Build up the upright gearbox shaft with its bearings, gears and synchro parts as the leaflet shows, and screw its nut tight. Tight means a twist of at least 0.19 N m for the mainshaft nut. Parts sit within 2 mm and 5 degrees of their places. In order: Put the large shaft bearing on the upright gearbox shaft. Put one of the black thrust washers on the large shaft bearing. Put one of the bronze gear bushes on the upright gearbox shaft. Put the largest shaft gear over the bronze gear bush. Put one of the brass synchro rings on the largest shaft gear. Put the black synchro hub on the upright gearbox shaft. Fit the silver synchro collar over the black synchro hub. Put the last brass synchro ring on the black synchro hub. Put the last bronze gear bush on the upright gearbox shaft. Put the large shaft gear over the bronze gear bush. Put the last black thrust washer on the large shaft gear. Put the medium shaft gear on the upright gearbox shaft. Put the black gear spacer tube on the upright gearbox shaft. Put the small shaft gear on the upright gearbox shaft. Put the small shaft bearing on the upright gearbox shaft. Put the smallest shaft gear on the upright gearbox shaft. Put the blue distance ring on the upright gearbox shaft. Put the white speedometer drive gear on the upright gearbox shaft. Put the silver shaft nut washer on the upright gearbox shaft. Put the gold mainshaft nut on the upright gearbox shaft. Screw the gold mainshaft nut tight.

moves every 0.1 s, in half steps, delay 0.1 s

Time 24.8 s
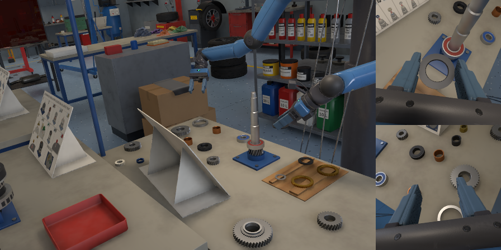C522 R497624668477564427404500529057e572564666 L569622542433564537549500587055e683571547

L472408543500536500500
L468412548500536500500
L462420552502536501500
L458430552502532501500
L454452555502526501500
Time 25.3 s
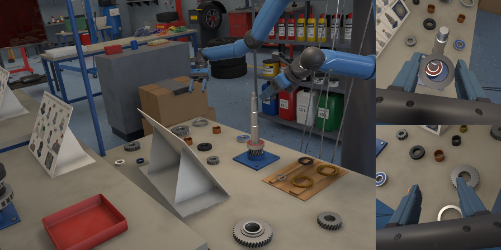C522 R497624668477564427404500529057e572564666 L561598554449565556574500567055e670577539

L453474554502518501500
L459492544502510501500
L470502533
L484504517
hold
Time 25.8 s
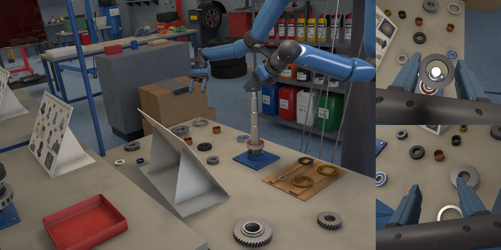C522 R496624668477564427404500529057e572564666 L551594566456564562581500558055e654580534

hold
hold
hold
L501506498
L501514498
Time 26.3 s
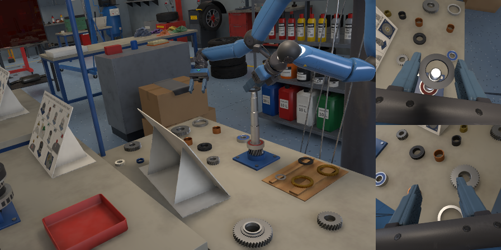C522 R497624668477564427404500529057e572564666 L551594566455564562581500558055e653580534

L501522498
L501530498
L500548500
L500566500
L502580501
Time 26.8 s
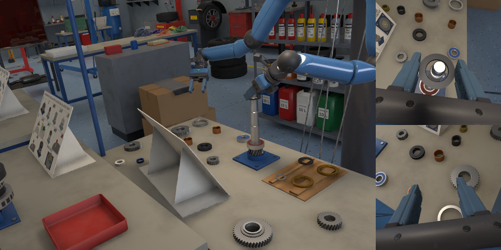C522 R497624668477564427404500529057e572564666 L551604566456564563581500558055e655579534

L502586501
L501580498
L501570498
L501552498
L502532501
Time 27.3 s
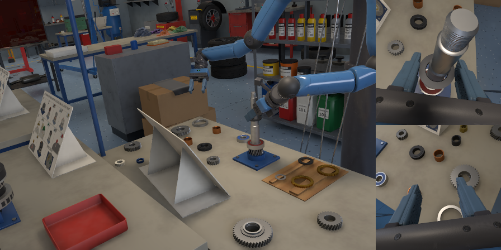C522 R497624668477564427404500529057e572564666 L551626566456564563581500558055e656579534

L502514501
L500504500
hold
hold
L501506498
L503514499
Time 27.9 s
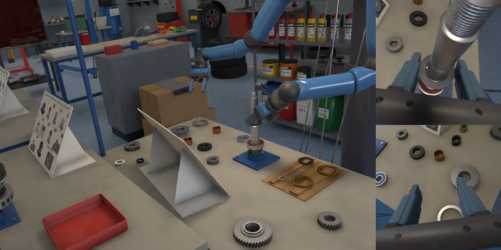C522 R497624668477564427404500529057e572564666 L551629566455564562581500558055e656579534

L502522501
L500528500
L500536500
L500546500
L501552498
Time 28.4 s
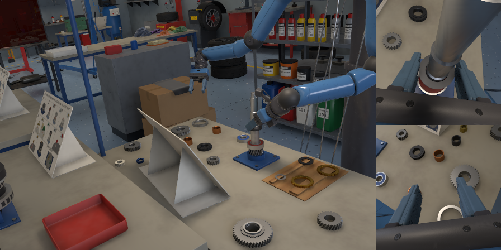C522 R497624668477564427404500529057e572564666 L551636566456564563581500558055e655579534

L501552498
L500544500
L500534500
L503520499
hold
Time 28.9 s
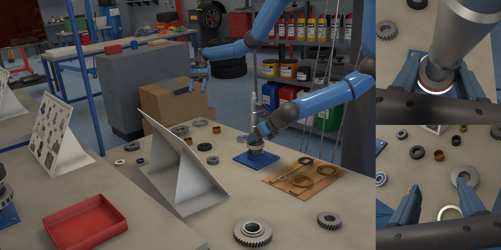C522 R497624668477564427404500529057e572564666 L551649566455564562581500558055e650580533

L500500500
hold
L500498500500500500516
hold
hold
hold
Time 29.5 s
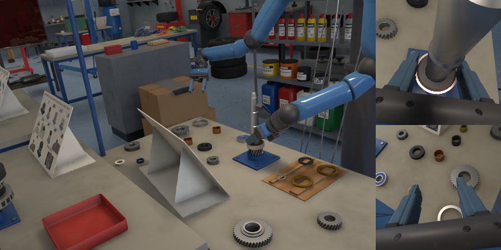C522 R497624668477564427404500529057e572564666 L551650566455564562581500558069e650580533

hold
hold
R508506490500504500500 L509492488
R518516481500506500500 L518482477
R526522474500510500500 L527474464
R530526467500512500500 L530468452498500499507
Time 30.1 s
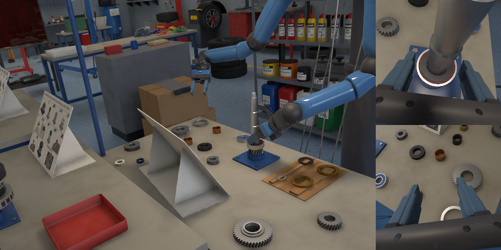C522 R499626666475564428405500532057e575567663 L553647562455564562581500558071e653580534

R537532461500514500500 L523466432495496496500
R538536459500514500500 L509464413490492492500
R536540458500514500500 L495468403485488488500
R534542458500514500500 L482470400482486486500
R532546457500512500500 L472472396483482484500
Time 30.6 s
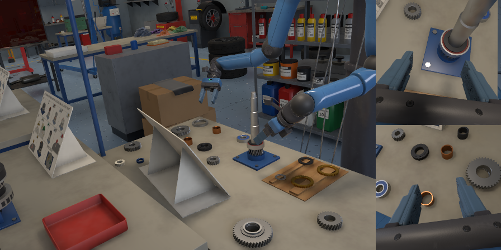C522 R509636654466564432411500545057e590576652 L556638540456572553577500564078e656579537

R531548461499510502500 L468476397483478483500
R529550464499508502500 L465478398483474483500
R528550468500506500500 L461478398483474483500
R520548476500506500500 L461478403486474481500
R513544484500504500500 L465480411488476482500
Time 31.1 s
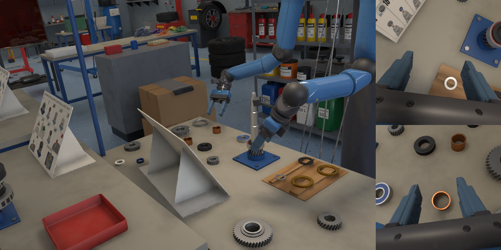C522 R516649644460564434415500552057e601579644 L547631512459585532561500579078e643580532

R507534492 L472486431490482487500
R503522499 L482490454493488491500
R502512501 L492494477495492496500
hold
L502498501500500500500
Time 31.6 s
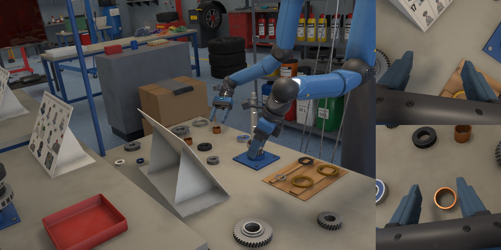C522 R518657642459564435415500553057e600579644 L541629499463591521550500587078e632578526

hold
hold
R490512498
R484524498
R487530499
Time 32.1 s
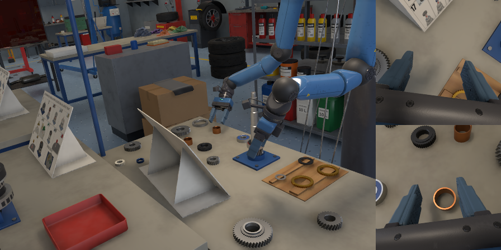C522 R517658642459564435415500553057e599578645 L541628499463591521550500587078e632578525

R496534500
R499530502
R501524503
R502520501
R500516500
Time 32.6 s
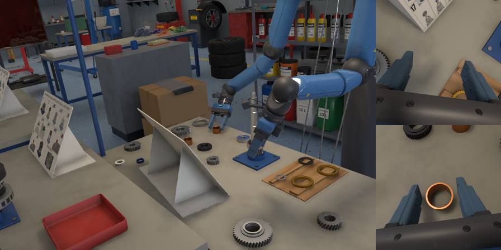C522 R516667642459564435415500553057e591576649 L541628499463591521550500586078e632578526

hold
hold
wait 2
R500500500500500500472
R500500500
hold
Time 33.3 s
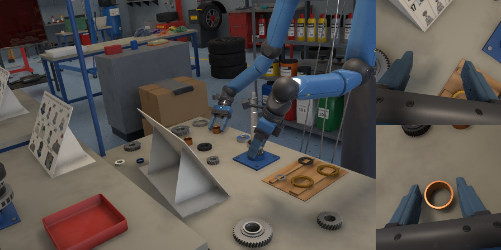C522 R516668642459564435415500553057e589575650 L541628499463591521550500587078e632578526

hold
hold
hold
hold
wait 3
R500482500 L497498486499498497500
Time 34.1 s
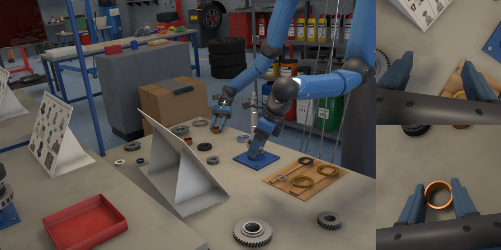C522 R516668642459564435415500553041e589575650 L541628499463591521550500587078e632578526

R500464500 L492496471498494495500
R502452494 L487494456495490491500
R505444487500498500500 L487492445494488489500
R511432472500496500500 L485490436494486487500
R518422455498492499500 L482490432494484487500
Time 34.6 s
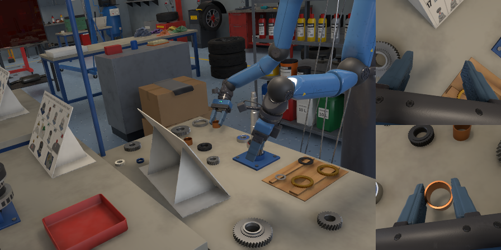C522 R516658641460565435415500553041e598578645 L539627490468593516544500590078e626577521

R526418441497488501500 L482490432493484486500
R528418434497486501500 L484490431493486484500
R532420431497484501500 L482490431495486485500
R533422427497480501500 L482488431495484485500
R533426423498478499500 L484488433495484485500
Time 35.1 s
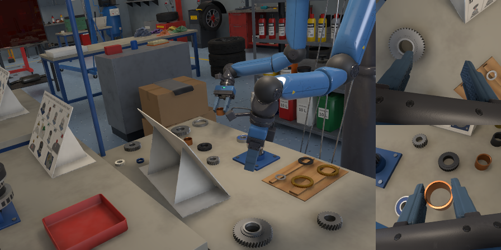C522 R523636626467565431410500543041e614580636 L533625471479598507531500595078e612570511

R536430422498478499500 L484488433495486485500
R538432420497478501500 L484490433495486485500
R538432420497478501500 L483488435497486486500
R538432420498478499500 L485490445498486488500
R538432420498480499500 L488490454497488490500
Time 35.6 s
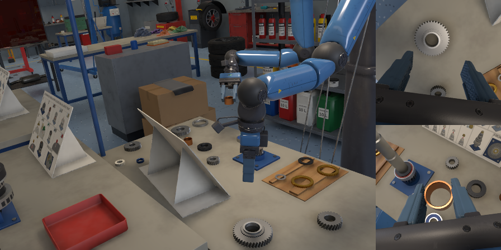C522 R532617604481565426403500524041e622579634 L528622452493600502517500599078e597557498

R541434419498482499500 L490494466497492492500
R541436419498482499500 L494494476498496495500
R541438419498484499500 L498496488499498497500
R541442417498486499500
R542454416497486501500 L500498500500500500500
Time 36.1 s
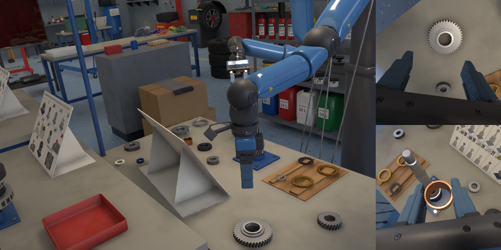C522 R543599582494565424400500508041e624579637 L526621444500600500510500600078e589545491

R540466417497488501500
R531484433498492499500 L500500500
R521498452
R510502476
hold
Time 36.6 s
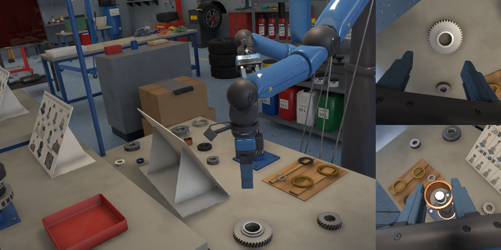C522 R552592562500565424400500500041e621579639 L526621444500600500510500600078e589545490

R500500500
hold
hold
R500506500
R500514500
R500522500
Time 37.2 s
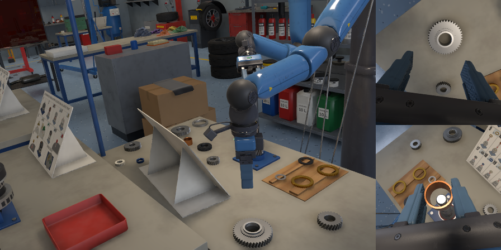C522 R552593561500564423400500500041e621579640 L526621444500600500510500600078e589545490

R500530500
R500546500
R500564500
R500578500
R502586501
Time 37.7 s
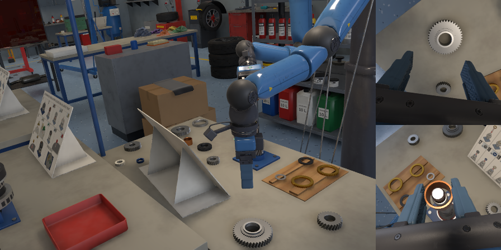C522 R552604561501564423400500499041e623579641 L526621444500600500510500600078e589545490

R502582501
R501572503
R499552502
R500532500
R500516500
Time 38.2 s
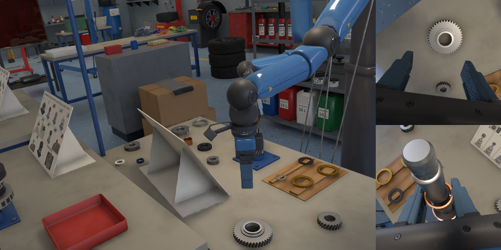C522 R552625561500564423400500499041e624579641 L526621444500600500510500600078e589545490

hold
hold
hold
hold
R502506501
R502514501
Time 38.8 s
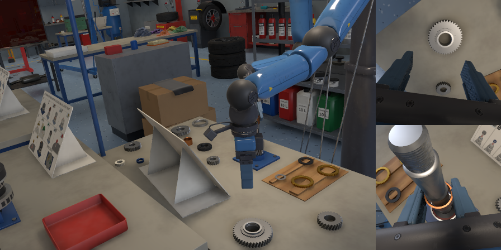C522 R552627561500564423400500500041e623579641 L526621444500600500510500600078e589545490

R501522503
R499526502
R500536500
R500546500
R502552501
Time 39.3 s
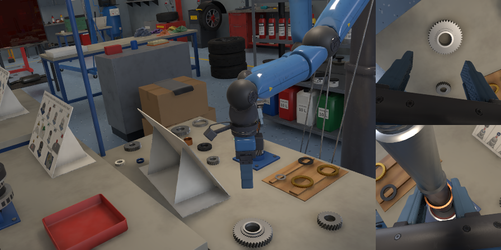C522 R552635561501564423400500499041e622579640 L526621444500600500510500600078e589545490

R502550501
R500542500
R499534502
R499520502
hold
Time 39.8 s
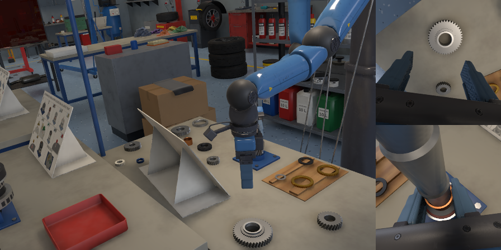C522 R552647561501564423400500499041e619580639 L526621444500600500510500600078e589545490

hold
R502500501500500500516
hold
hold
hold
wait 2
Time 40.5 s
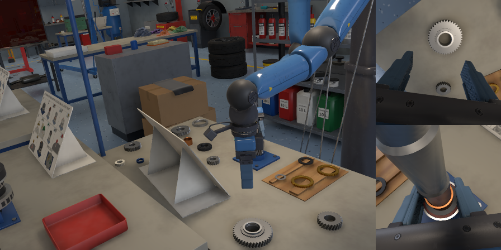C522 R552648561500564423400500500057e619580639 L526621444500600500510500600078e589545490

hold
hold
R499490513 L503502508500500500478
R500480528 L504508517500502500500
R500474543 L507512524
R496470552500500500521 L509512527500504500500
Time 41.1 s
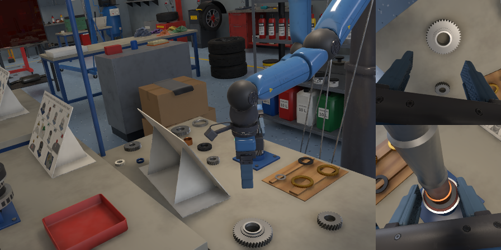C522 R552645566500564423400500500057e621579639 L526622446500600500511500599078e590547492

R484464552504498500500 L511516532500504500500
R470462544506496500500 L512518535500504500500
R446458528511492500500 L510520534500504500500
R427456516517488500500 L507518531500504500500
R418460502521486502500 L507516526500504500500
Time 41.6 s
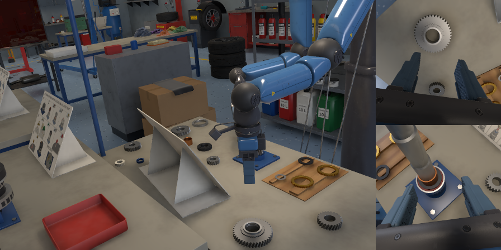C522 R546635577503568426400500496072e620580638 L529626454499600500514500599056e595556499

R423468489519486501500 L506514522
R441476485514488501500 L506510517501502498500
R461482489510492502500 L506506513
R481490493504496501500
hold
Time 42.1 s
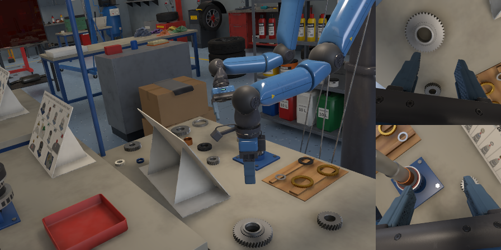C522 R527627575510578438401500485078e600579632 L531630460500600500517500599056e597559502

hold
hold
hold
R499508502e500508500 L500508500e502510501
R500520500e498520499 L500520500e502522501
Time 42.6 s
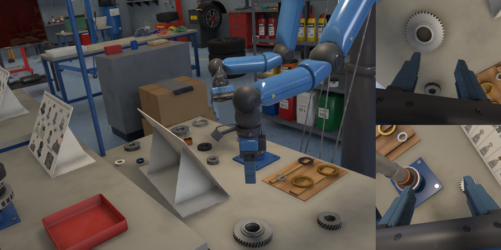C522 R527627575510578438401500484078e599579632 L531630460500600500517500599056e598559502

R500534500e498534499 L499534502e502536501
R500544500e500540500 L500544500e500542500
R500552500e500542500 L500554500e500542500
R500548500e500542500 L498548499e500540500
R500542500e500542500 L500542500e502542501
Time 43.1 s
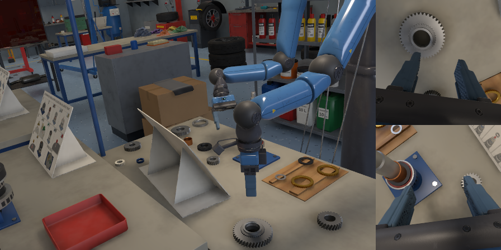C522 R527639575510578438401500484078e599588632 L531642460500600500517500599056e597568502

R502538501e500542500 L500538500e502544501
R502540501e500542500 L502540501e502544501
R500544500e498542499 L500542500e502542501
R500542500e498542499 L500542500e502542501
R500538500e500542500 L500540500e502542501
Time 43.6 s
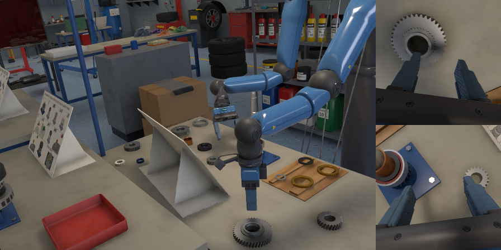C522 R527651575510578438401500484078e599600632 L531653460500600500517500599056e597580502

R500534500e500540500 L500534500e504544501
R500524500e500538500 L500524500e504540501
R502510501 L500510500
hold
hold
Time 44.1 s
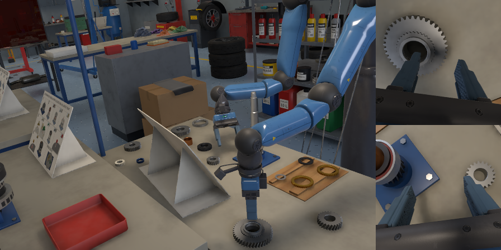C522 R527657575510578438401500484078e599610632 L531660460500600500517500599056e598590502

R500502500
hold
L500502500
L500510496
L499518493
L498522495
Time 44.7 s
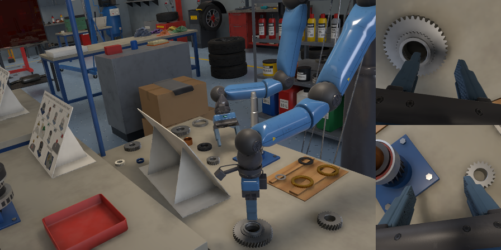C522 R527658575510578438401500484078e599609632 L531661460500600500517500599056e597589502

L499526497
L501528498
L500526500
L500524500
L500522500
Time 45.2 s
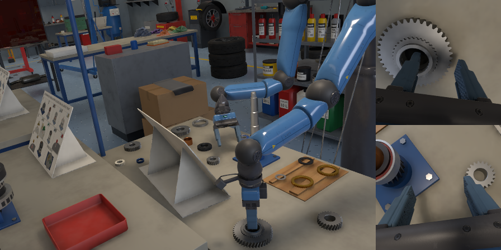C522 R527658575510578438401500485078e599609632 L530668459501600500517500599056e595587500

L500512500
hold
hold
L502500501499500502473
hold
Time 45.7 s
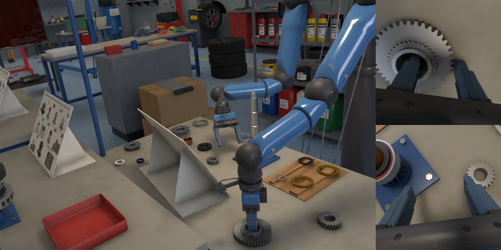C522 R527658575510578438401500484078e599609632 L530671459500600500517500599056e594586499

hold
hold
hold
hold
L500500500
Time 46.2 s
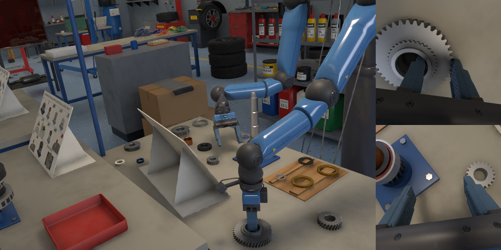C522 R527658575510578438401500484078e599609632 L530671459500600500517500599041e594586500

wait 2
L511500511
L521500523
L531500536
L539500543
L542500545
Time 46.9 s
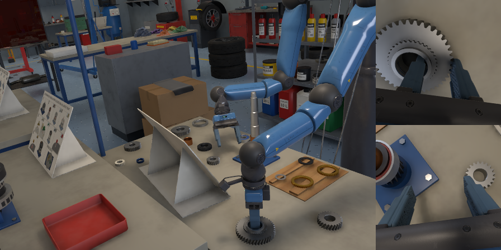C522 R527658575510578438401500484078e599609632 L534671462500600500517500599041e600592504

L542500545
L539498542
L538498541
L538498541
L539498543
